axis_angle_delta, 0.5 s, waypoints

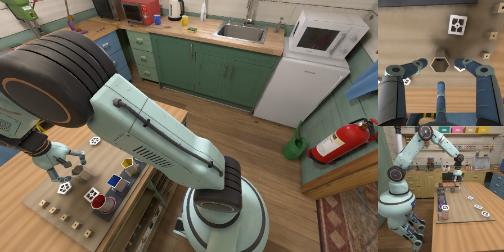R 515 117 120, 0 0 -100, 53 85 0, 62, tips 0 -39 147, 34 20 147, -34 20 147. Base. Camera 2 141 669, 24 -57 -78, -92 -39 0

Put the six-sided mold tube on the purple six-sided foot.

position: 0.6 -0.2 -1.4; rotation: -0.31 -0.47 0.83 0.4; gripper: 6.2; thumb: 0.0 -0.1 0.0; index: 0.0 0.0 0.0; middle: 0.0 0.0 0.0
base: 0.0 0.0 0.0
